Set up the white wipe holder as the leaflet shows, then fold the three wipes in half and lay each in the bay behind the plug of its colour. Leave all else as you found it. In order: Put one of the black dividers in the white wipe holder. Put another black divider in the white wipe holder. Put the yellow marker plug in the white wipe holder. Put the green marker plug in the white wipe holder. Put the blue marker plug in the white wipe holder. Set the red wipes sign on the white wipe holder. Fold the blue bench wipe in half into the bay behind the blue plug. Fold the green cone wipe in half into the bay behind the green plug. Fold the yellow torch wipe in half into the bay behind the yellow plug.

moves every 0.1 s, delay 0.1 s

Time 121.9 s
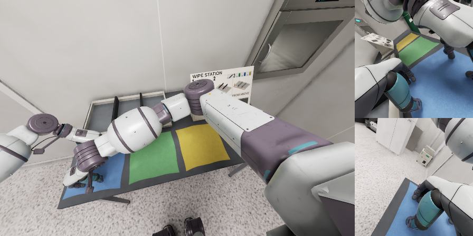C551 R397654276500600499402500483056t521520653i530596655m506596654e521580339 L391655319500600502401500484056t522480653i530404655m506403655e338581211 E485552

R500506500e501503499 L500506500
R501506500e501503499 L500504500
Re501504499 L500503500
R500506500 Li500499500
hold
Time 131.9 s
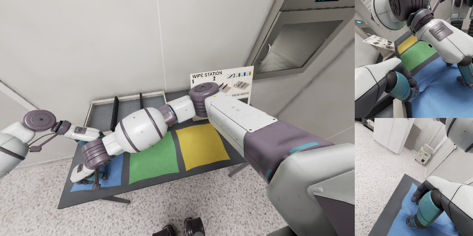C551 R400655279500600499401500486040t521524654i529586655m506584655e526583339 L394647319500600502401500484000t520451654i530440654m505439655e337579211 E485552

R498503500t500507500i500493500m500494500
R498503500i500493500m500494500
R497503500t501508499i500493499m500494499
R497503500t501509499i500492499m500494499
R497503500t501509499i500492499m500495500
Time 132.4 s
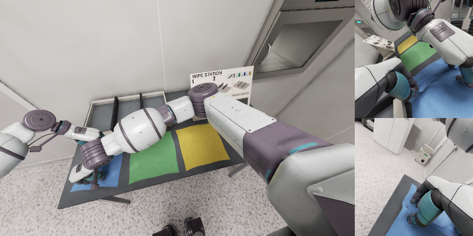C551 R399655279500600499401499486028t521527654i529577655m506575654e525583339 L394647319500600502401500484000t520451654i530440654m505439655e337579211 E485552

R497503500t501504499m500496500
R496503500i500495500m500496500
R496503500i500496500m500495500
R496502499i500496500m500495500
R497502499i500495500m500495500
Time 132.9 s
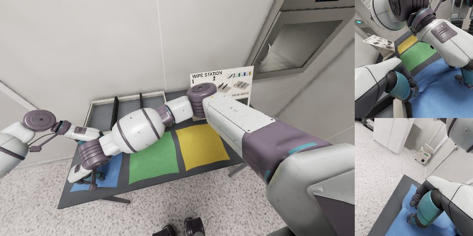C551 R398655279500600500401500486021t521526654i529568654m506568654e523583339 L394647319500600502401500484000t520451654i530440654m505439655e337579211 E485552

R497503500m500495500
R497503500i500495500m500495500
R497503500t500507500i500497500m500500499
R497502499t501514498i500496498m500499499
R496503499t501521496i500492497m500497498
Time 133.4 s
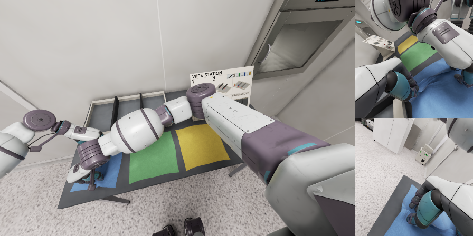C551 R397655279500600500401500486015t521526654i529562655m506562654e522583338 L394647319500600502401500484000t520451654i530440654m505439655e337579212 E485552

R496503500t502524495i500491496m500494498
R497502500
R497502500i500494498m501496499
R497502499t501514496i499492497
R496502499
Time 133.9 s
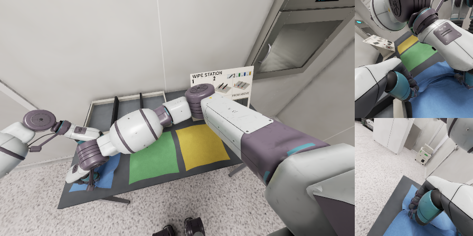C551 R396655278500600500401500486000t522540652i530558653m506558653e521583338 L394647319500600502401500484000t520451654i530440654m505439655e337579211 E485552

Rt501515496
R496503500
R496503500i500492497
Rt502516496
hold
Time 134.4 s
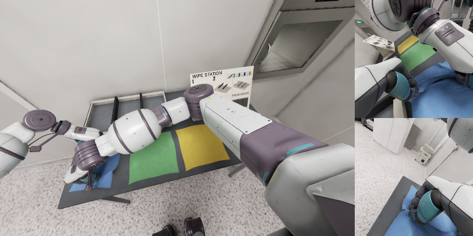C551 R394655278500600500401500485000t521539653i530557653m507558653e520583338 L394647319500600502401500484000t520451654i530440654m505439655e337579212 E485552

hold
hold
R498501500
R498499500t501515496i499494497
R499495499 L499500501
R501490499 L499500501
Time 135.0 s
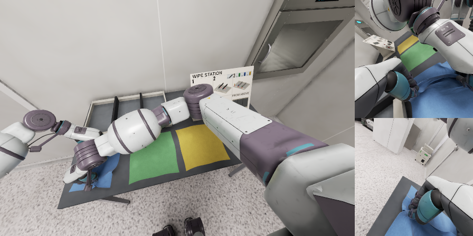C551 R394655278500600500401500485000t522540653i530557653m507558653e520583338 L394647319500600502401500484000t520451654i530440654m505439655e337579211 E485552

R504485499 L497500501500501500500m501505497
R505481498 L496499502
R505480497 L495495503500501500500
R505483497 L495491503
R503489498e501491504 L496492502500501500500
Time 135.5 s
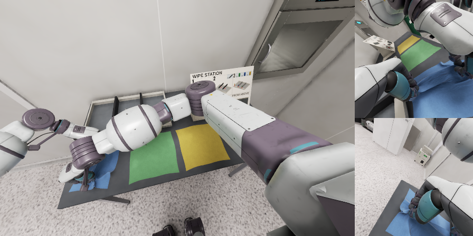C551 R396645277499600500401499486000t521542652i530558653m507557653e522579340 L392645320500600502401501485000t520451654i530440654m505439655e337579212 E485552

R502494499 L498496501
L499499500
Rt502511497
hold
hold
R498505499t501510497i500496498m499500500
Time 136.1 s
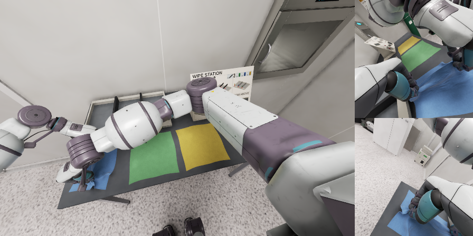C551 R397643277499600500401499485000t521543653i530558653m507557653e522577340 L392643320500600502401501486000t520451654i530440654m505439655e337579213 E485552

R497509499t501505499i500505501m499508501
R496511499t500499501i500515502m499516502
R496510499t500496501i500516502m500515501
R497508499i500514501m500512501
R498505500
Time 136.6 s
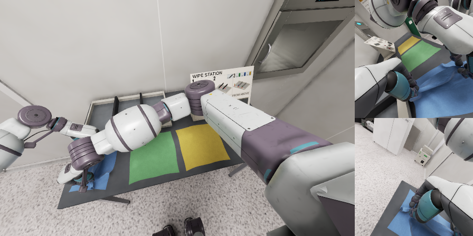C551 R395648276499600499401499485009t521542653i530572655m506572654e521581339 L392643320500600502401501486000t520451654i530440654m505439655e337579213 E485552

hold
R501499500
R502494500
R503489501
R510486501
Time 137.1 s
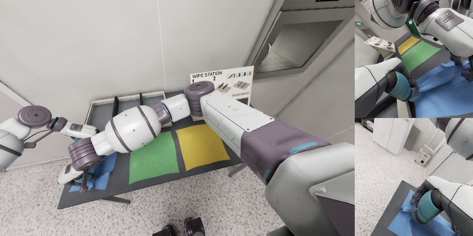C551 R396647276499600500401499486016t521540653i530577655m506576655e521580339 L392643320500600502401501486000t520451654i530440654m505439655e337579213 E485552

R518487502
R526494504e524493508
R530501505e528497507
R525507504e524502504
R517510502e517504502
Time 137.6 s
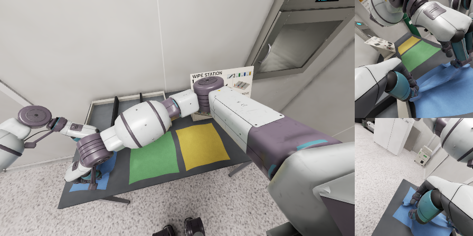C551 R407644278499600500401499486016t521540653i530577655m506576655e533578343 L392644320500600502401501486000t520451654i530440654m505439655e337579213 E485552

R508506501
hold
hold
hold
R502508498
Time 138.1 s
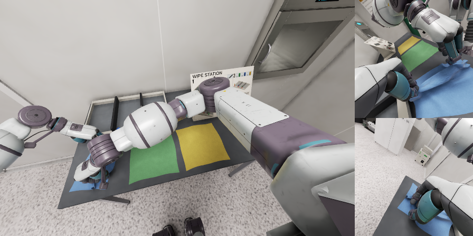C551 R411646279499600500401499485016t521540653i530577655m506576655e535579343 L392644320500600502401501486000t520451654i530440654m505439655e337579213 E485552

R504516495
R503519496
R501515499
R500511500
R500508500
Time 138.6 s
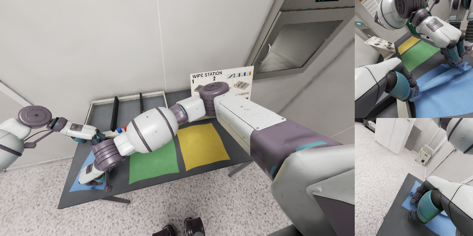C551 R412652277499600499401499485016t521540653i530577655m506576655e536584341 L392643320500600502401501486000t520451654i530440654m505439655e337579213 E485552

R500505500
hold
R500501500
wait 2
R502501500i500499500
R506501501
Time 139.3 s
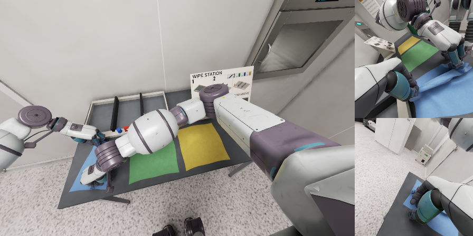C551 R412655277499600500401499486016t521540653i530577655m506576655e537585340 L392644320500600502401501486000t520451654i530440654m505439655e337579213 E485552

R510501501
R513502502i500498499
R516502503
R518502503
R517502503t500497501
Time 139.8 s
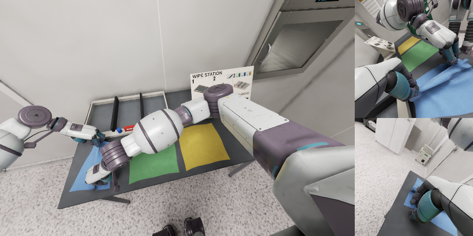C551 R418655278499600500401499486013t521543653i530575654m506576655e544585341 L392644320500600502401501486000t520451654i530440654m505439655e337579213 E485552

R516502502t500496501i500501500
R513502502t500495501
R509502502t500494501
R505502501t500493501
hold
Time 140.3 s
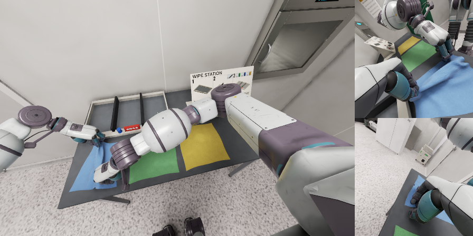C551 R424655279499600500401499486014t522542653i530577655m506576655e550585341 L392644320500600502401501486000t520451654i530440654m505439655e337579213 E485552

Rt500494502i500498500
Rt500494502
Rt500501500m500498499
R501502501501500498500t501506499i500495499m500496499
R499501500501500493500t500498500i500501500m501500500
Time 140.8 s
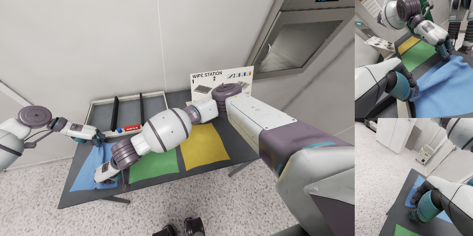C551 R424655279500600500401500485013t522542653i530576655m506575654e549585342 L392644320500600502401501486000t520451654i530440654m505439655e337579213 E485552

R500500500500500500500i500500499m500502501
Ri500499500
Ri500500501m500501500
hold
Ri500499500
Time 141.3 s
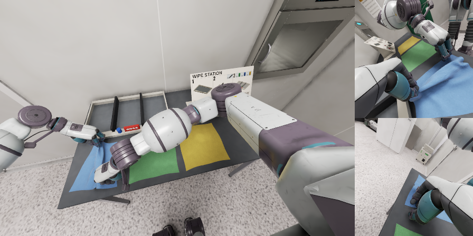C551 R424654279500600500401500485017t521539653i530577655m506576654e549585341 L391643320500600502401501486000t520451654i530440654m505439655e337579213 E485552

Ri500499499
hold
hold
R499500500500500497500
R498500500501500492500
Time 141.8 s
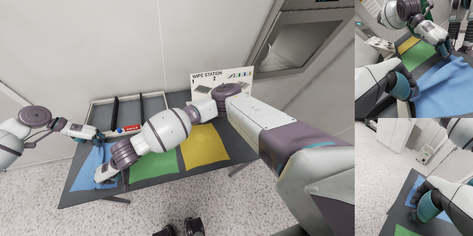C551 R424655279501600500401501485017t521539653i530577655m506576654e548584342 L392643320500600502401501486000t520451654i530440654m505439655e337579213 E485552

R498501500502500488500
R499501500502500487500
R502501500502500487500
R506501500502500487500i500498499
R510501501502500490500
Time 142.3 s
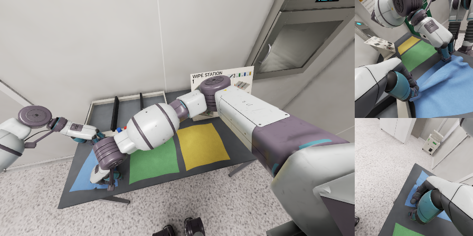C551 R425654279523597503404523486017t521539653i530578655m506576654e534576343 L392644320500600502401501486000t520451654i530440654m505439655e337579213 E485552

R512501501i500497499
R511500500i500498500
R510499501i500499501
R508499501i500501501
R506501500
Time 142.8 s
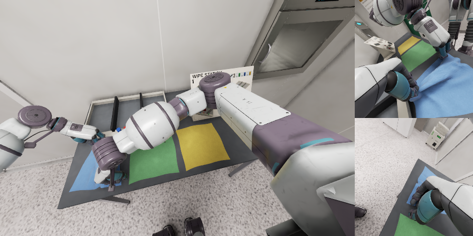C551 R431654280527596504405527486016t521539653i530575655m506576654e536575344 L392643320500600502401501486000t520451654i530440654m505439655e337579213 E485552

R503501500
hold
R501501500
hold
Ri500501500m500501500
R500498500t500496500i500505500m500505500
R500493500t500492500i500509499m500508500 L500501500
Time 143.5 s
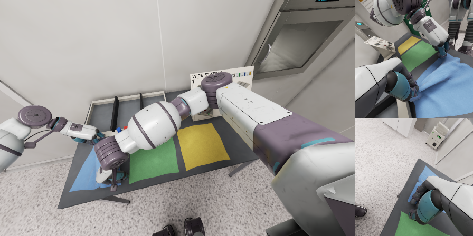C551 R432653280527596504405527486018t521539653i530578655m506577654e537575344 L392644320500600502401501486000t520451654i530440654m505439655e337579213 E485552

R498487500499500501500t500489500i500512499m500510500 L500502500
R496483500499500504500t500489500i500511500m500511500 L500502500
R487483500499500508500t500492500 L500503500
R475486500498500510500 L500504500
R465492499498500511500e490507496 L500505500
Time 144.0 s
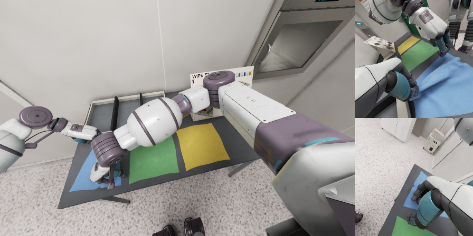C551 R425646279517599502403517486045t521526653i530591654m506591654e538575345 L391645320500600502401501486000t520451654i530440654m505439655e337579213 E485552

R459496499499500511500 L500505500
R458501499499500510500 L500504500
R459506498498500509500 L500504500
R467507499499500507500
R478506499 L500501500
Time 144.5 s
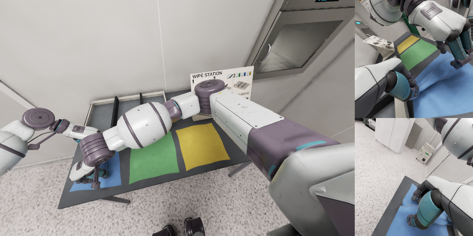C551 R404646279501600499401501486046t521525653i530591654m506591654e529582340 L392647320500600502401501486000t520451654i530440654m505439655e338580213 E485552

R488503499
R495501500 L500501500
hold
hold
R501502500
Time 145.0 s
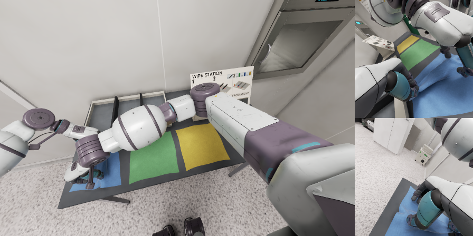C551 R400647279500600499401500486046t521525653i530591654m506591654e527583340 L392648320500600502401501486000t520451654i530440654m505439655e338580213 E485552

R500509500e500501500
R500515500
R500515500
R500512501500500501500
R500509500
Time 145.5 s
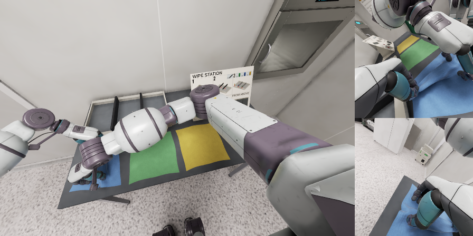C551 R400653279499600499401499486046t521525653i530591654m506591654e527585338 L392647320500600502401501486000t520451654i530440654m505439655e338580213 E485552

R501507500
R500504500
R500502500 L500500500
R500502500
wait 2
R500503500499500498500
R500503501498500497500
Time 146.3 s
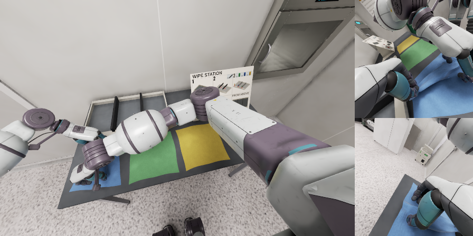C551 R400655279500600499401500486046t521525653i530591654m506591654e527586338 L392647320500600502401501486000t520451654i530440654m505439655e338580213 E485552

hold
R500503500
Rm500500501
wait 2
Rt500504500i500497500m500498500
R501503500500500500500t500505500i500496500m500496500
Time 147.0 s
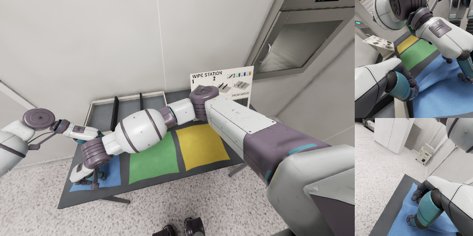C551 R400655279501600498401501485046t521525653i530591654m506591654e526586338 L392647320500600502401501486000t520451654i530440654m505439655e338580213 E485552

Ri500496500
R501504500t500504500i500495500m500496500
Rt500503500i500495500m500495500
R501503500t500504500i500495500m500501500
Ri500499500m500502500
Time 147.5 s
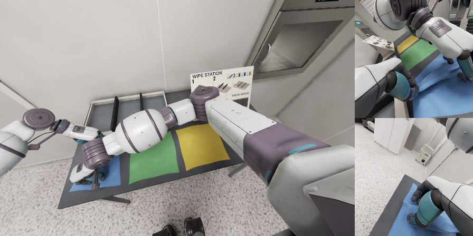C551 R400655279500600498401500485036t521530653i530589655m506586654e527586338 L392647320500600502401501486000t520451654i530440654m505439655e338580213 E485552

R500504500t500503500
Rt500503500
Rt500504500
R500503500
Rt500504500
Rt500504500
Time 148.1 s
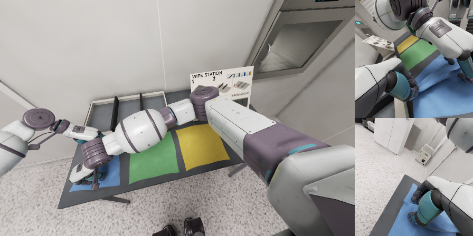C551 R400655279500600498401500485034t521534653i530589655m506589654e526586338 L392647320500600502401501486000t520451654i530440654m505439655e338580213 E485552

Rt500505500
R499503500
Rt500506499
Rt500507499
hold
R499503500
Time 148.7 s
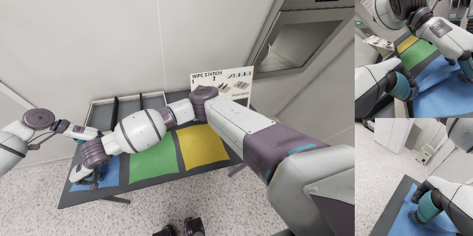C551 R399655279501600498401501485029t521539653i530588655m506589654e526586338 L392647320500600502401501486000t520451654i530440654m505439655e338580213 E485552

Rt500504500
hold
R499503500t500504500
Rt500505500
Rt500506499
Rt500507499
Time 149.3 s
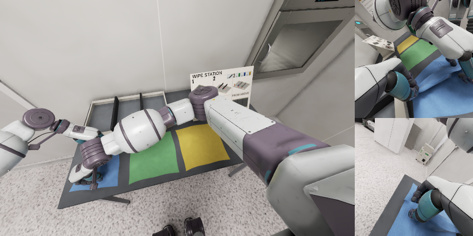C551 R399655278501600498401501485027t521541654i530588655m506589654e525586338 L391647320500600502401501486000t520451654i530440654m505439655e338580213 E485552

R498503500t500508499
hold
Rt500509499
Rt500510498
Rt500511498
Rt500511498
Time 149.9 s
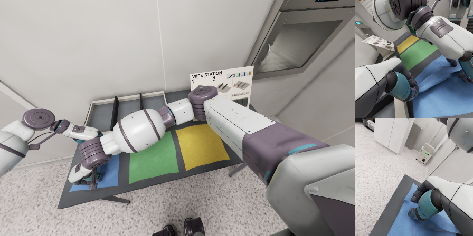C551 R399654278502600498401501485025t521543655i530588655m506589654e525586338 L391647320500600502401501486000t520451654i530440654m505439655e337580213 E485552

hold
Rt500508498i500498500
Rt501512496i500494499m500498500
R498502500t502518494i500490498m500496499
R499501500t502520493i500489498m500494499
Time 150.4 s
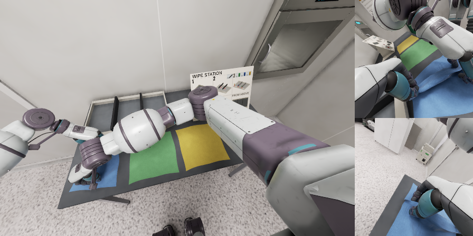C551 R399655278502600498401501485014t521552653i530584654m506588654e525586338 L392647320500600502401501486000t520451654i530440654m505439655e338580213 E485552

Ri500493498
R500501500i500495499
R500501500t501508497i500494498m500498499
R500501500
R500502500m500499500
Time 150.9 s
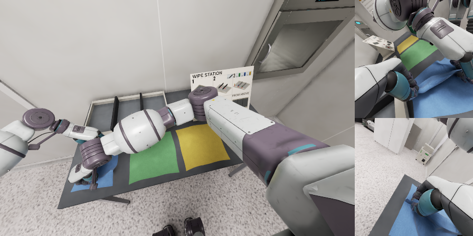C551 R399655278501600498401501485000t522562650i530581654m506582653e525586338 L392647320500600502401501486000t520451654i530440654m505439655e338580213 E485552

hold
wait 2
R500500500t501506498
R500497500i500494499
R500493499
R500490499
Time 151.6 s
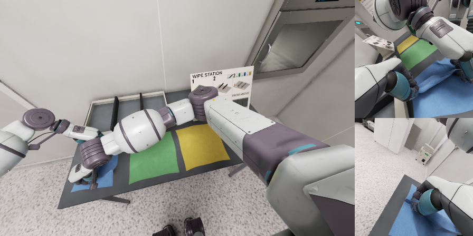C551 R399654278501600498401501485000t523563650i530581654m506582653e526586338 L392647320500600502401501486000t520451654i530440654m505439655e338580213 E485552

R500485499501499501500 L500500500500499500500
R500481499501498501500t500506498 L500499501500498500500
R500480499501498501500 L500494501500498500500
R500483499 L500489501499498500500
R500489499501499500500 L500490501
